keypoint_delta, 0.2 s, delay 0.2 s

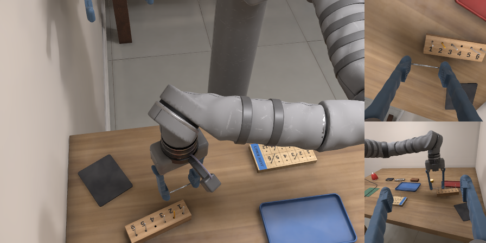R -130 524 706, 48 7 -88, -88 -2 -48, 124. L -1 733 376, 0 100 1, -90 0 -44, 52. Camera 818, 1 80 60, 100 -1 0

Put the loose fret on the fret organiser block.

R500500500 L503505496505500501497500497
